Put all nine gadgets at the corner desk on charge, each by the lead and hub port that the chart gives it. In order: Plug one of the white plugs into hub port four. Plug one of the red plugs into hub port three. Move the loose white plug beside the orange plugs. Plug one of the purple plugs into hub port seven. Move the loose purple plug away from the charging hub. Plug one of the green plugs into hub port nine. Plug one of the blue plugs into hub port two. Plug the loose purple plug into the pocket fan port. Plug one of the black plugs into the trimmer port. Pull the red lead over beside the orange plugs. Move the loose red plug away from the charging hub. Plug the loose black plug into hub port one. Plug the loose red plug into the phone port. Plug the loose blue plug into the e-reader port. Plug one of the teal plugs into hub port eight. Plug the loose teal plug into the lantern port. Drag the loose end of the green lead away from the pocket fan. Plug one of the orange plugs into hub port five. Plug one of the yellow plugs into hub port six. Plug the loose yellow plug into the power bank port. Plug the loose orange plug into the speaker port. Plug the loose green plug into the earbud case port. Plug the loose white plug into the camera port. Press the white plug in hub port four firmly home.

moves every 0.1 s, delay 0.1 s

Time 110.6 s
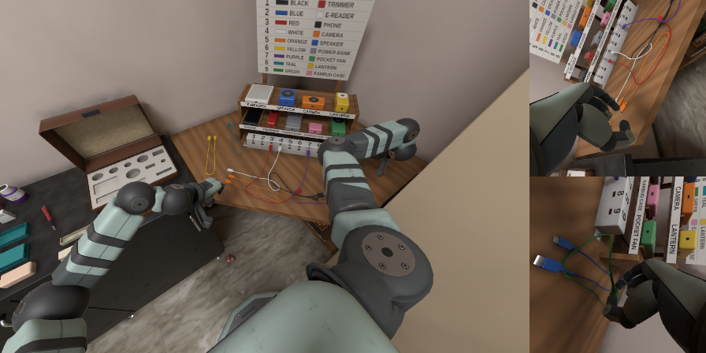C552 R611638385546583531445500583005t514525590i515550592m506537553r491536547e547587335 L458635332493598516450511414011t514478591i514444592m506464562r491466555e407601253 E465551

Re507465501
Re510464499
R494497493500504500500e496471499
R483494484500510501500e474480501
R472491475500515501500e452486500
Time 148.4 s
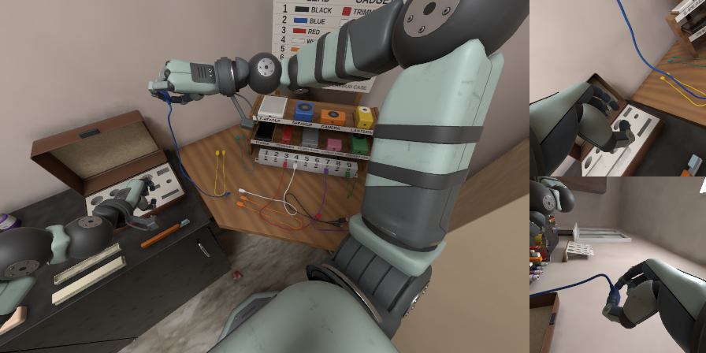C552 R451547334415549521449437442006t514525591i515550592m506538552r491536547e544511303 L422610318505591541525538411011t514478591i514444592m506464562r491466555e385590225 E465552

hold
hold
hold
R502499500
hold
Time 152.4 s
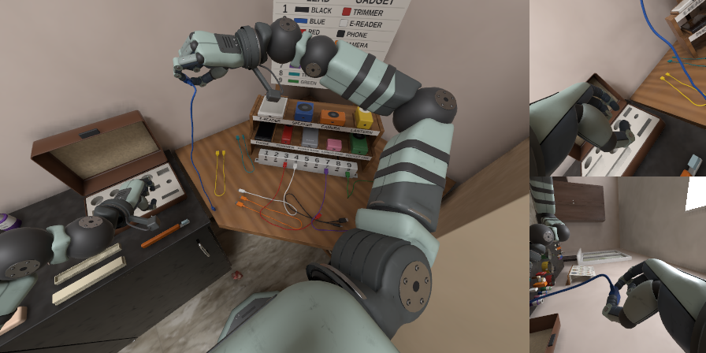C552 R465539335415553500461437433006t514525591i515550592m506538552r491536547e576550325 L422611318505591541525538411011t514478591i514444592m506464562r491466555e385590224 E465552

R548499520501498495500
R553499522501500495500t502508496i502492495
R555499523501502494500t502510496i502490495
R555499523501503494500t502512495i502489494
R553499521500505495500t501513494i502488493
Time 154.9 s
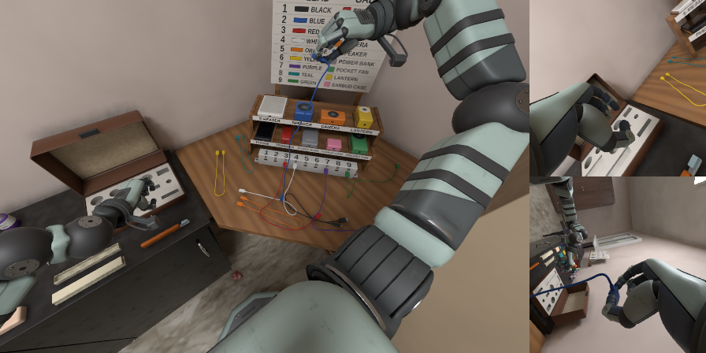C552 R528539361429569508440445442006t515525591i516550592m506538552r491536547e588541310 L422610319505591541525538411011t514478591i514444592m506464562r491466555e385590224 E465552

hold
hold
hold
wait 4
R500498498
R500493498e498494501 L500494498e500495501
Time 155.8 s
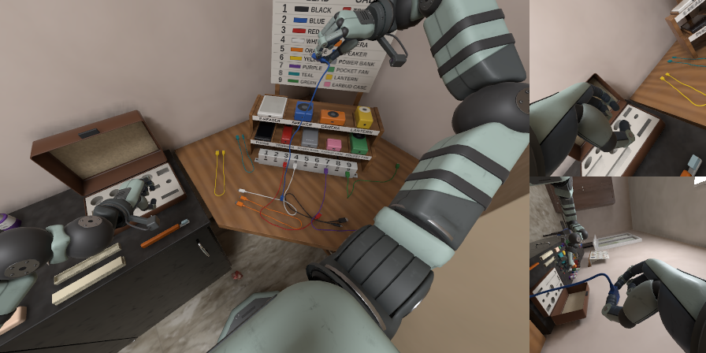C552 R528539361429569508440445442006t515525591i516550592m506538552r491536547e588541310 L422610319505591541525538411011t514478591i514444592m506464562r491466555e385590224 E465552

R499487498e499487501 L500487498e500488501
R499483498e499483501 L500482499e501484501
R500486497e499486501 L500486499e501487500
Re499493501 L500493498
hold
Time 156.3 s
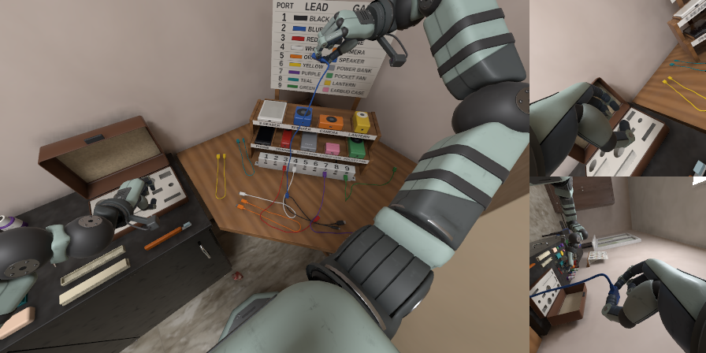C552 R528539361429569508440445442006t515525591i516550592m506538552r491536547e588541310 L422610319505591541525538411011t514478591i514444592m506464562r491466555e385591225 E465551

hold
hold
R500498498
hold
hold
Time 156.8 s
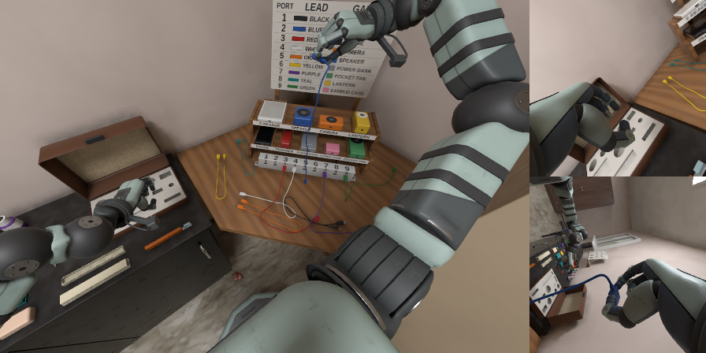C552 R528539361429569508440445442006t515525591i516550592m506538552r491536547e588541310 L422610318505591541525538411011t514478591i514444592m506464562r491466555e385590224 E465552

hold
hold
hold
hold
hold
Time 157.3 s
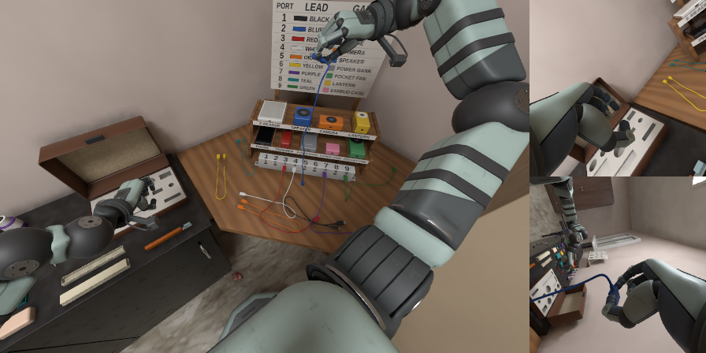C552 R528539361429569508440445442006t515525591i516550592m506538552r491536547e588541310 L422610318505591541525538411011t514478591i514444592m506464562r491466555e385590224 E465552

hold
hold
hold
hold
hold
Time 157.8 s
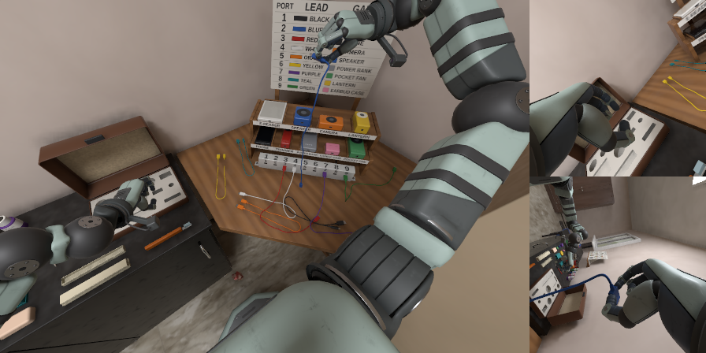C552 R528539361429569508440445442006t515525591i516550592m506538552r491536547e588541310 L422610318505591541525538411011t514478591i514444592m506464562r491466555e385590224 E465552

hold
hold
hold
hold
hold
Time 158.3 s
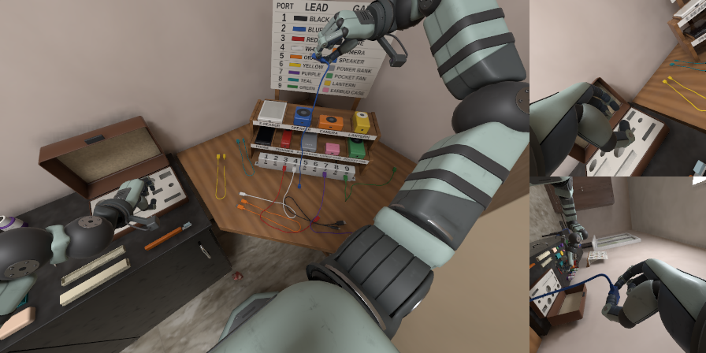C552 R528539361429569508440445442006t515525591i516550592m506538552r491536547e588541310 L422610318505591541525538411011t514478591i514444592m506464562r491466555e385590224 E465552

hold
hold
hold
hold
hold
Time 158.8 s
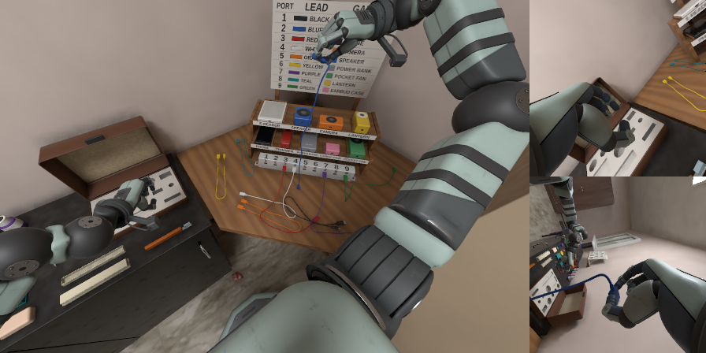C552 R528539361429569508440445442006t515525591i516550592m506538552r491536547e588541310 L422610318505591541525538411011t514478591i514444592m506464562r491466555e385590224 E465552

hold
hold
hold
hold
hold
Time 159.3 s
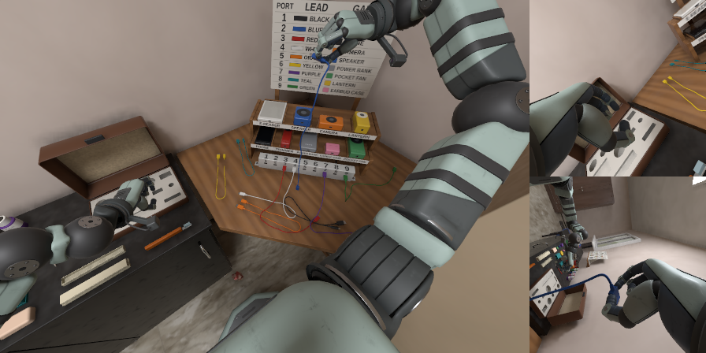C552 R528539361429569508440445442006t515525591i516550592m506538552r491536547e588541310 L422610318505591541525538411011t514478591i514444592m506464562r491466555e385590224 E465552

hold
hold
hold
hold
hold
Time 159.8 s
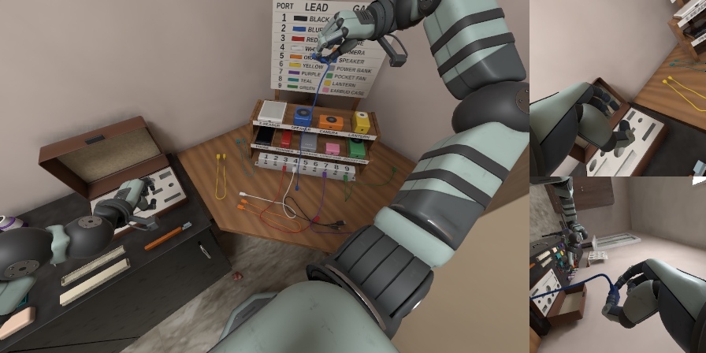C552 R528539361429569508440445442006t515525591i516550592m506538552r491536547e588541310 L422610318505591541525538411011t514478591i514444592m506464562r491466555e385590224 E465552

hold
hold
hold
hold
hold
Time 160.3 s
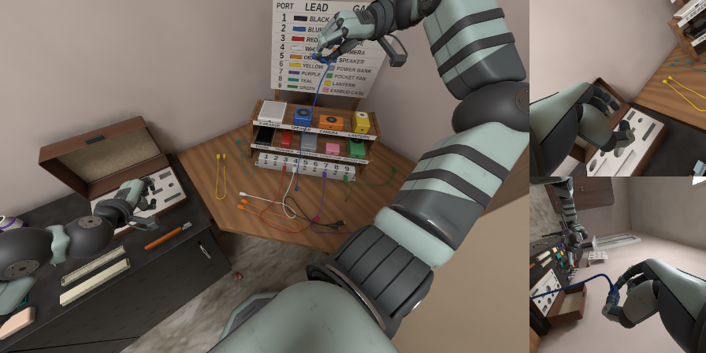C552 R528539361429569508440445442006t515525591i516550592m506538552r491536547e588541310 L422610318505591541525538411011t514478591i514444592m506464562r491466555e385590224 E465552

hold
hold
hold
hold
hold
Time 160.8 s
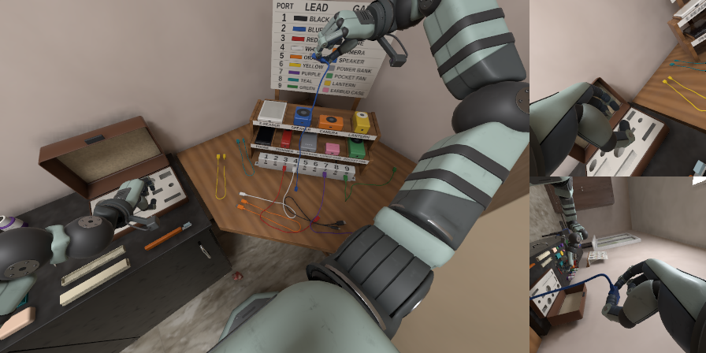C552 R528539361429569508440445442006t515525591i516550592m506538552r491536547e588541310 L422610318505591541525538411011t514478591i514444592m506464562r491466555e385590224 E465552

hold
hold
hold
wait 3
R505501500
R510501502e493492500
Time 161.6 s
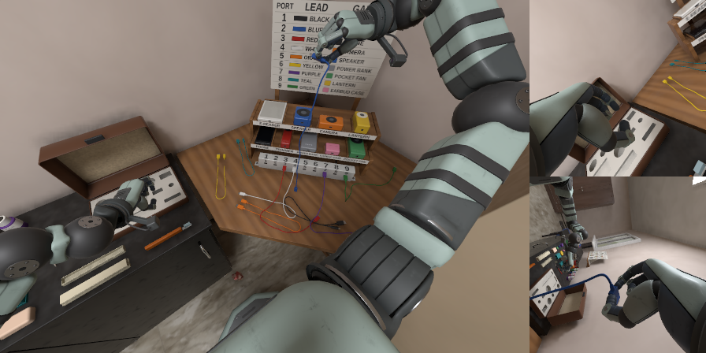C552 R528540361429569508440445442006t515525591i516550592m506538552r491536547e588541310 L422610318505591541525538411011t514478591i514444592m506464562r491466555e385590224 E465552

R515501504501501500500e489487500
R516500505e490488500
R517500505501501499500e493491500
R518501505501501499500e495495501
R516502504501501500500e496498501
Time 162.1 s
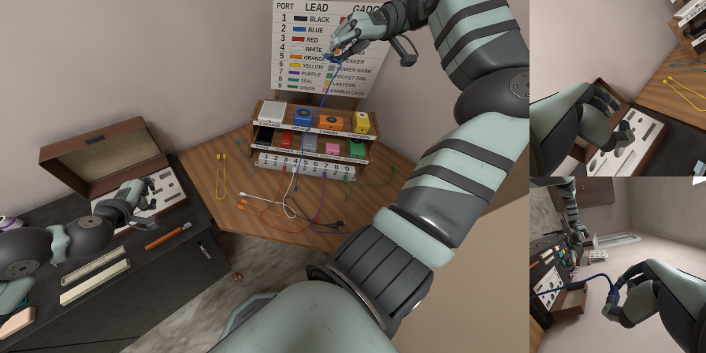C552 R537541364429570510439446443006t515525591i516550592m506538552r491536547e585536310 L422610318505591541525538411011t514478591i514444592m506464562r491466555e385590224 E465551

R513503503501501500500
R507508501
R502514499e501504502
R497516497e500503503
R493515495500499498500e499501502
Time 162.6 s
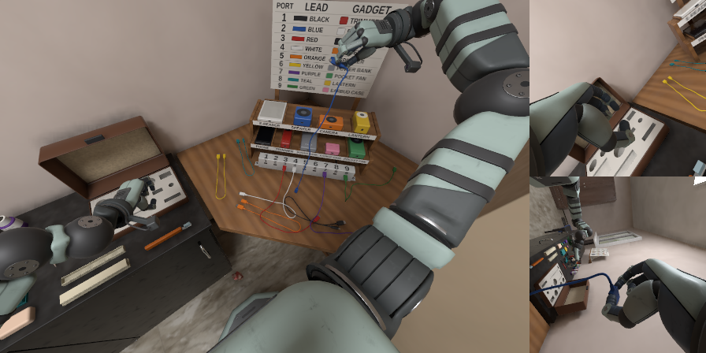C552 R541545366429570511438446443006t515525591i516550592m506538552r491536547e585536310 L422610318505591541525538411011t514478591i514444592m506464562r491466555e385590224 E465552

R482515490497497492500e497498502
R472517486493496486500e494496502
R464523483490495483500e492497505
R462531482490495483500e490501509
R463534483492497486500 L500500499
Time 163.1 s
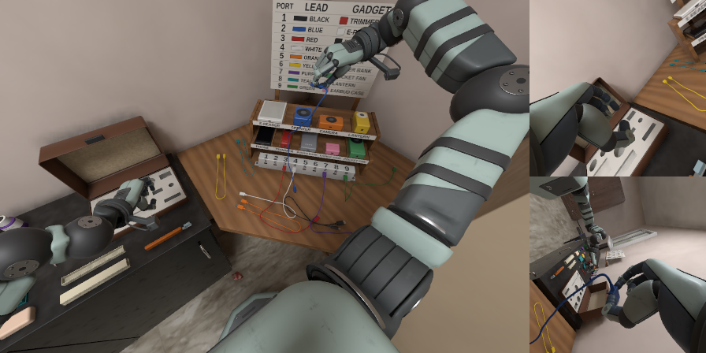C552 R529557360444583499432453444006t515525591i516550592m506538552r491536547e583536311 L422610318505591541525538411011t514478591i514444592m506464562r491466555e385590224 E465552

R466532486494498490500t501510496i501492496
R480519491t501511495i501490495
R494506495t501513494i502489494
R500499497t501512494i502490494
Rt500508496i500493496
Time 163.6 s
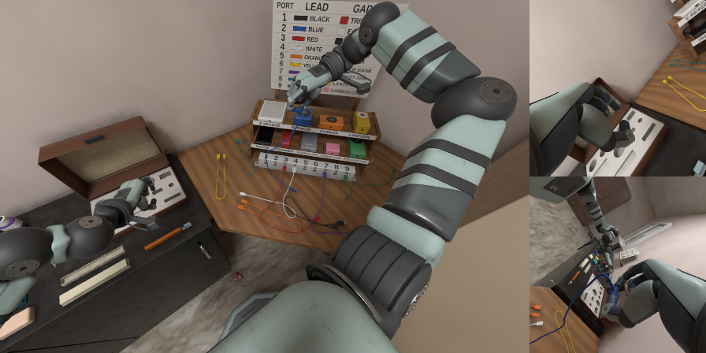C552 R518568355455589491428458445005t515526591i518550592m506538552r491536547e583541315 L422610318505591541525538411011t514478591i514444592m506464562r491466555e385590224 E465551

hold
Rt501507497i499493496
hold
hold
hold
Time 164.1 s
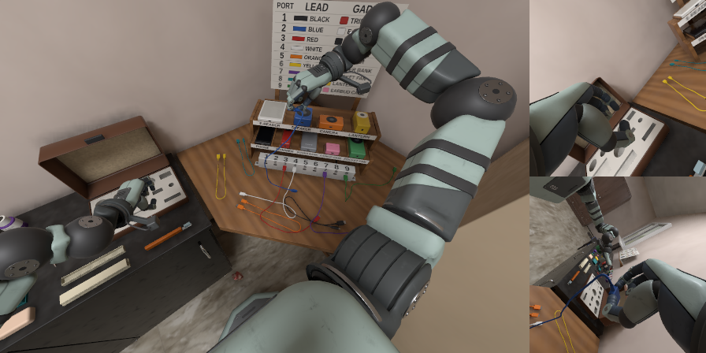C552 R518567356454589492428458445006t515526591i515550592m506538552r491536547e583542315 L422610318505591541525538411011t514478591i514444592m506464562r491466555e385590224 E465552

hold
hold
hold
hold
hold
hold
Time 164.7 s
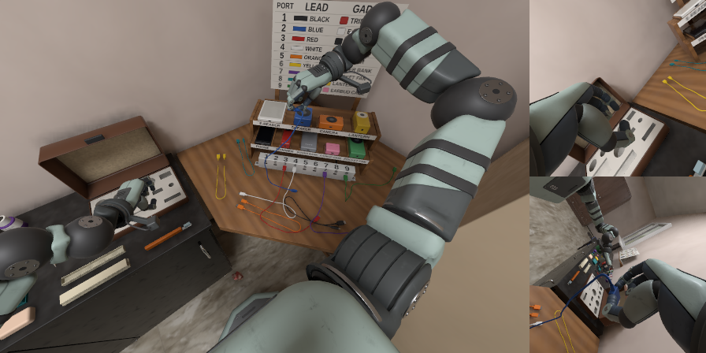C552 R518567356454589492428458445006t515526591i515550592m506538552r491536547e583542315 L422610318505591541525538411011t514478591i514444592m506464562r491466555e385590224 E465552

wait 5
R512511497500494495500
R525523496499489491500
R529529494499488491500i502492496
R526535492500489491500e492488497
R515540490500492494500i501493496e503503500
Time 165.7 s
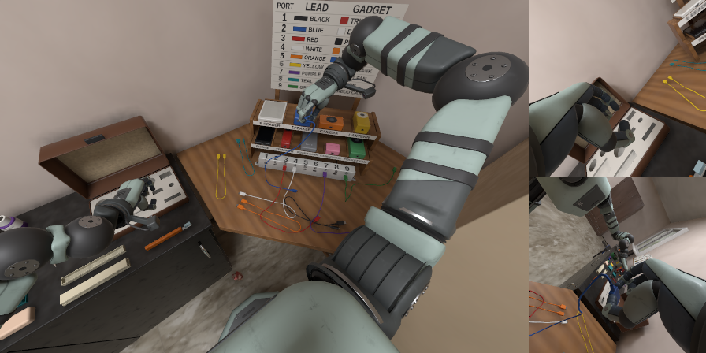C552 R528578354466593485432465436006t515526591i516550592m506538552r491536547e577533314 L422610318505591541525538411011t514478591i514444592m506464562r491466555e385590224 E465552

R502542489500496497500
R489542488501500499500
R479538488i502492496
R472533488502503500500t501510496i502491495
R468530489502504500500t501512495i502489494
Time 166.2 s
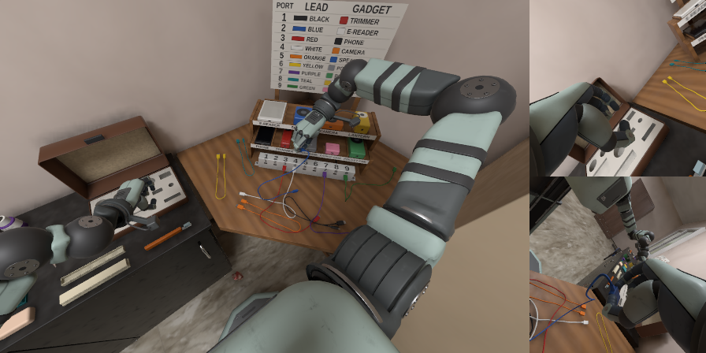C552 R524599349470594484434468432006t515526591i515550592m506538552r491536547e582541315 L422610318505591541525538411011t514478591i514444592m506464562r491466555e385590224 E465552

R466528489502504500500t502513493i502488492
R466528491502504500500t502515492i503486491
R467528495504508500500t502516491i503485490
R469527499507513500500
R479518501506512501500
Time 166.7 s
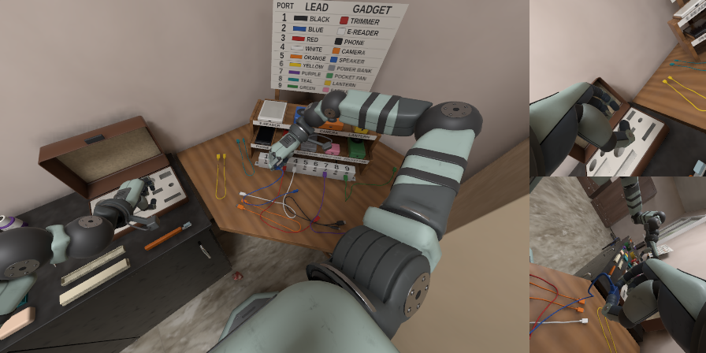C552 R507615346470595493426472439005t515526591i515550592m506538552r491536547e585554319 L422610318505591541525538411011t514478591i514444592m506464562r491466555e385590224 E465552

hold
R499500499t501515492i502486491
Rt500510495i501490494
R499500499t500507497i500493496
R491509502504507499500
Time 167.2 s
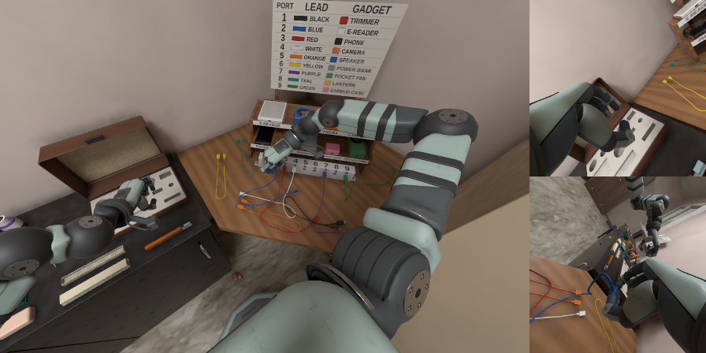C552 R503618346469595499422473444005t515526591i516550592m506538552r491536547e586557320 L422610318505591541525538411011t514478591i514444592m506464562r491466555e385590225 E465552

R481521506508516499500
R478528510510521499500t501508497i502492496
R481531514511522498500t501510496i502491495
R491532520511524496500t501512495i502489494
R502532526512525495500t501513493i502488492
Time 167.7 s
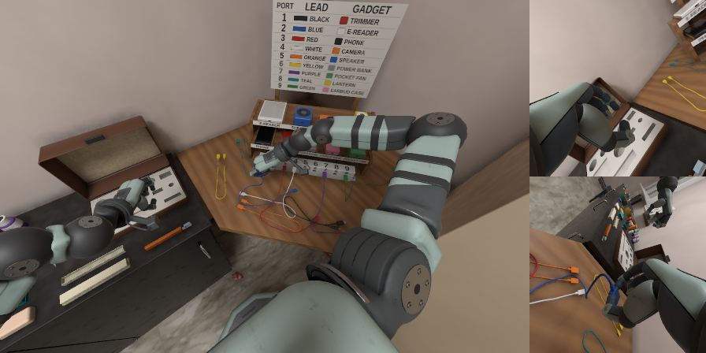C552 R494631353475594521407483467005t515526591i516550592m506538552r491536547e585560321 L422610318505591541525538411011t514478591i514444592m506464562r491466555e385590225 E465552

R511531530512525494500t501515492i503486491
R515530531512525493500t501516491i503485490
R516529531511525492500
R516527529510524492500
R511518519507516494500e484505510
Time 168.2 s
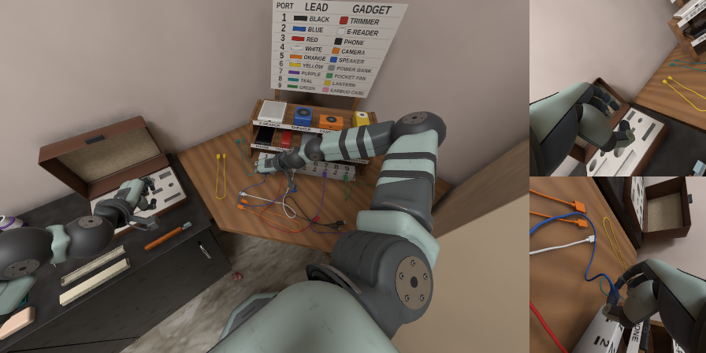C552 R501647370502589545401497510005t515526590i516550592m506538552r491536547e580562325 L422610318505591541525538411011t514478591i514444592m506464562r491466555e385590225 E465552

R504507507504507497500
Rt502513494i502488493
Rt501508497i500492496
Rt501507497
hold
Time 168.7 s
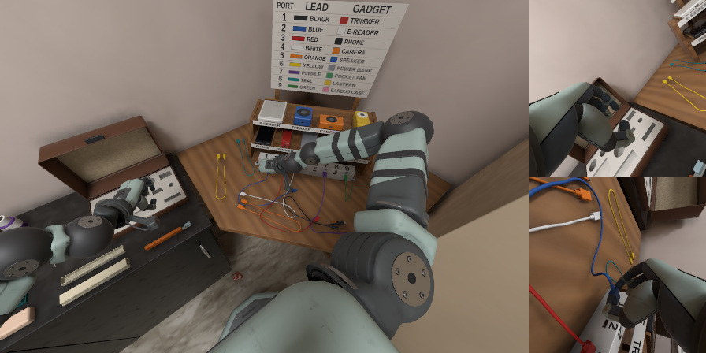C552 R504650374511587549402500520005t515526591i515550592m506538552r491536547e576564328 L422610318505591541525538411011t514478591i514444592m506464562r491466555e385590225 E465552

hold
R501499500
hold
hold
hold
R505505505500499501500
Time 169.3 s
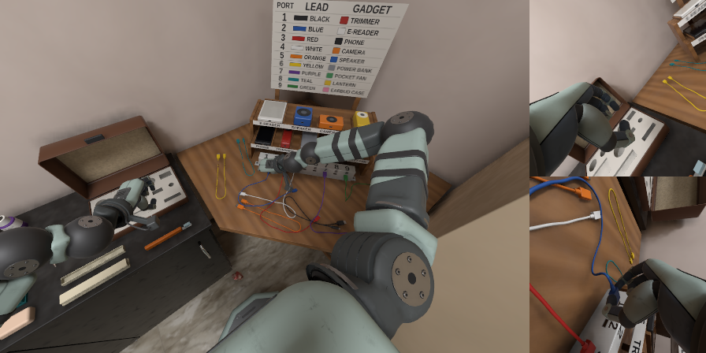C552 R504650374511587549402500520006t515526591i515550592m506538552r491536547e576564328 L422610318505591541525538411011t514478591i514444592m506464562r491466555e385590225 E465552

R511511511500498502500
R515515514500497502500
R514513514501497502500
R509508511
R504502508
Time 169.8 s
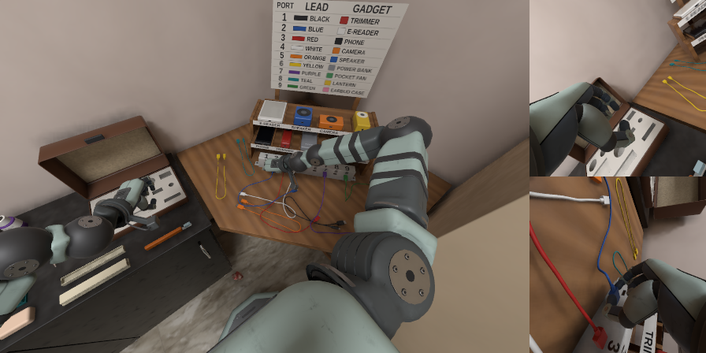C552 R509656380506587549401498517006t515526591i515550592m506538552r491536547e577567327 L422610318505591541525538411011t514478591i514444592m506464562r491466555e385590224 E465552

hold
hold
hold
hold
R501499500t501509496i502491495m500500501
R501498501501499500500t501512494i503489493
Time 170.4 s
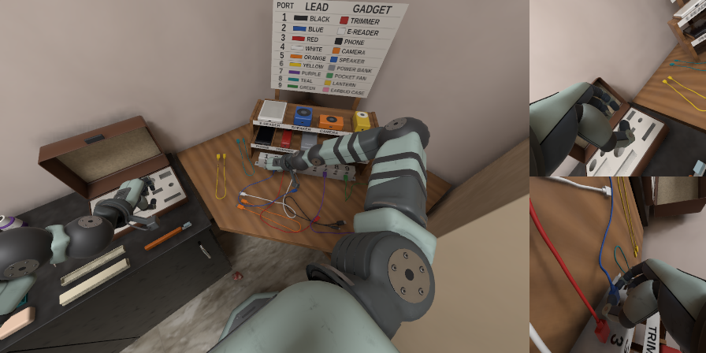C552 R510657382506586550401497516006t515526591i515550592m506538552r491536547e577567328 L422610318505591541525538411011t514478591i514444592m506464562r491466555e385590224 E465552

R501499502
R500499502t501513494i501488493
R499499501i496488493
R499499501t504513494
R500499501500499500500
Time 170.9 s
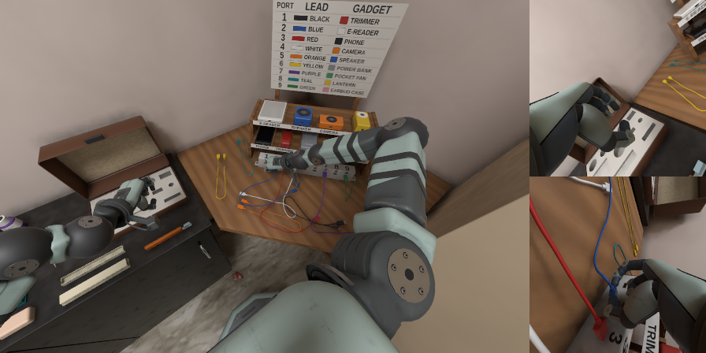C552 R510657384505586551401497515005t513526591i521549592m506538553r491536547e576567328 L422610318505591541525538411011t514478591i514444592m506464562r491466555e385590224 E465552

R501499502
R502499502500499500500t503516492i503485491
Rt502518490i504483489
Rt502521488i504481487
Rt502523486i505480485
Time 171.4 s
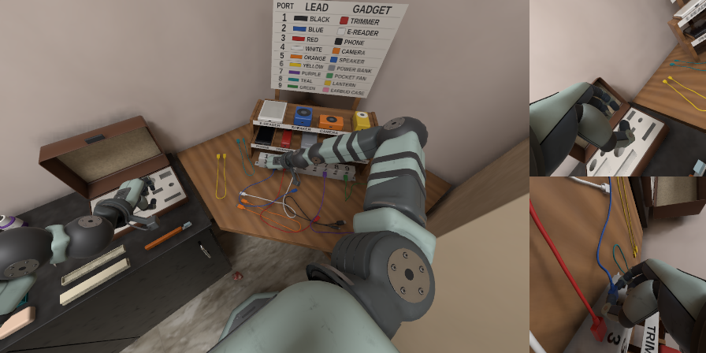C552 R510656384504586550401497514005t516526591i515550592m506538553r491536547e576567329 L422610319505591541525538411011t514478591i514444592m506464562r491466555e385590225 E465552

Rt503525484i506478483
R500500497t502524485i505479484
R500500493501501500500t502522486i505479485
R500500494506501498500t501520488i504481487m500500499
R500499497510502496500t500516491i503485490r500501499
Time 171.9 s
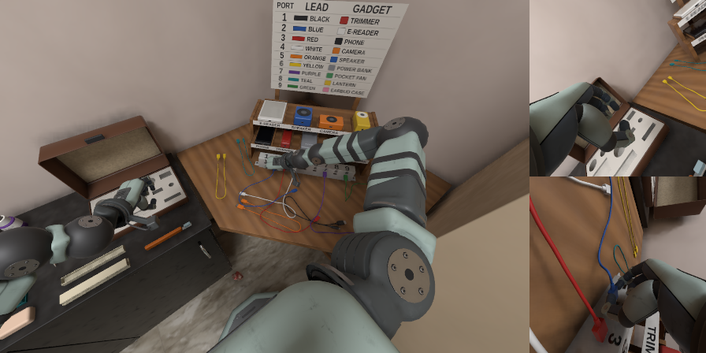C552 R510657383505586551401497514005t516526591i515550592m506538553r491536547e577567328 L422610318505591541525538411011t514478591i514444592m506464562r491466555e385590224 E465552

R499499498508502496500t499511494i502489493m500501498
Rt500510495i502490494m500500499
R500499499t500510495
Rm500500501
hold
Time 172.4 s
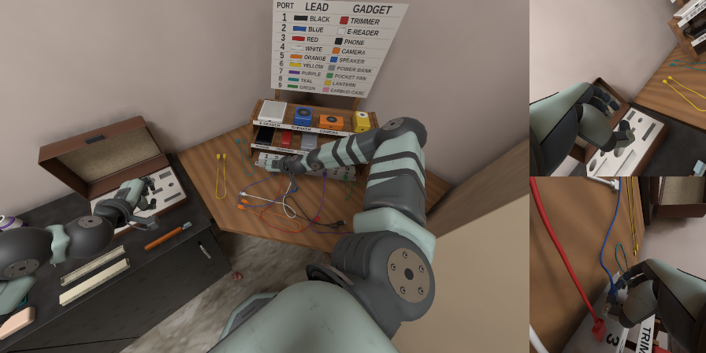C552 R510656383510580559401500516005t515526591i516550592m506538551r491537546e576568328 L422610318505591541525538411011t514478591i514444592m506464562r491466555e385590225 E465552

hold
hold
hold
R499499499501500501500
R500498498504504505500t502512495i500488493r500499501
R501498497507507508500t502513494i500488492
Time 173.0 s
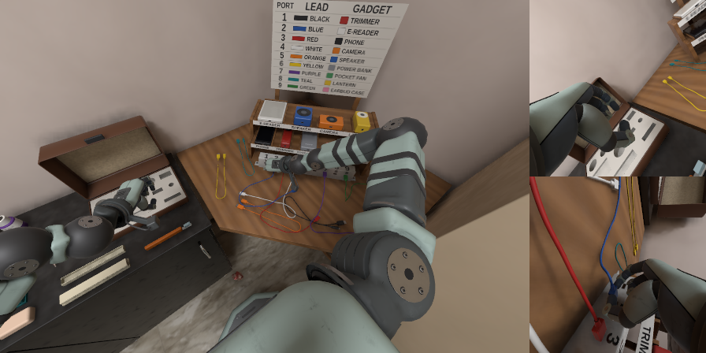C552 R510656383509580559401499516005t515526591i517550592m506538552r491537546e576568328 L422610318505591541525538411011t514478591i514444592m506464562r491466555e385590224 E465552

R501498498505505506500i500487492
R500499499502502503500
R500499500
R500499500
R500499501
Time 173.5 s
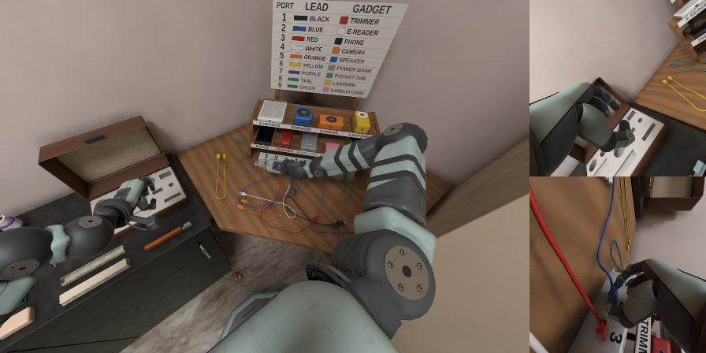C552 R510656383507577563403490523005t515526591i517550592m506538552r491536547e578571328 L422610318505591541525538411011t514478591i514444592m506464562r491466555e385590225 E465552

R500499502
R500499502
R500499502
R500499502501499500500
R500499502501498500500
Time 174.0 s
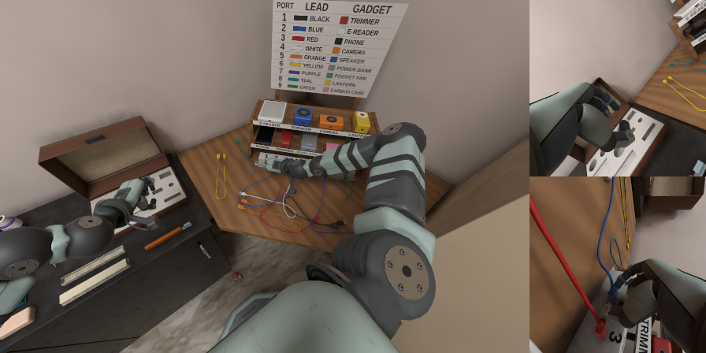C552 R510656384507577563403490523006t515526591i517550592m506538552r491536547e577571328 L422610318505591541525538411011t514478591i514444592m506464562r491466555e385590225 E465552

R501499501t503516492i502485490
Rt502518490i502483488
Rt502521489i503481487
Rt503523487i505480485
Rt502525484i505478482
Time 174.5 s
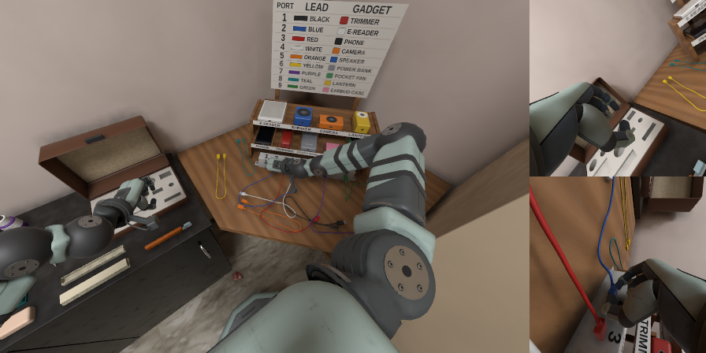C552 R510656385506577564403490521006t516526591i515550592m506538552r491536547e577571328 L422610319505591541525538411011t514478591i514444592m506464562r491466555e385590225 E465552

R501499501500500499500t503526483i506477481
R501499502499498496500
R502500503499495493500
R503500505499495492500
R503500508500495493500
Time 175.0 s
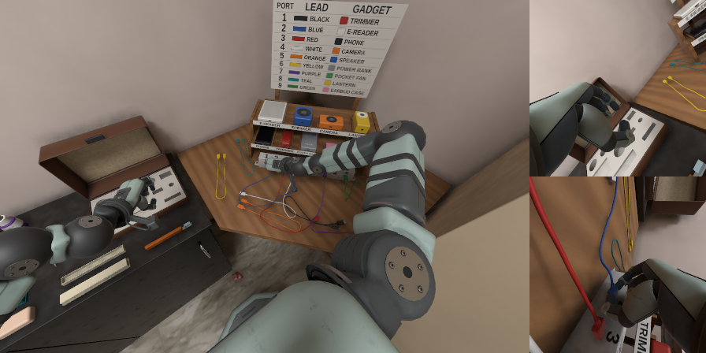C552 R510656385507577563402495517005t517526591i515550592m506538552r491536547e576569329 L422610319505591541525538411011t514478591i514444592m506464562r491466555e385590225 E465552

R504499511500497496500
R504499512500498498500
R504500511
R503500509501499500500
R503500507
